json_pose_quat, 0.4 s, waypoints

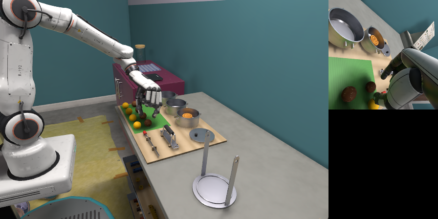R 524 100 78, -17 -30 -94, 79 -62 5, 25, tips 21 34 176, 22 99 178, 8 62 105, -14 57 94, -30 55 84. Base. Camera 348 -704 508, 27 85 -45, 95 -30 0
{"arm": {"position": [0.524, 0.100, 0.078], "rotation": [0.097, 0.887, 0.428, -0.145], "gripper": 0.025, "thumb": [0.021, 0.034, 0.176], "index": [0.022, 0.099, 0.178], "middle": [0.008, 0.062, 0.105], "ring": [-0.014, 0.057, 0.094], "little": [-0.030, 0.055, 0.084]}, "base": [0.000, 0.000, 0.000]}

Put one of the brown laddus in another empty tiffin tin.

{"arm": {"position": [0.524, 0.101, 0.043], "rotation": [0.095, 0.887, 0.428, -0.147], "middle": [0.009, 0.062, 0.105], "ring": [-0.014, 0.058, 0.093]}}
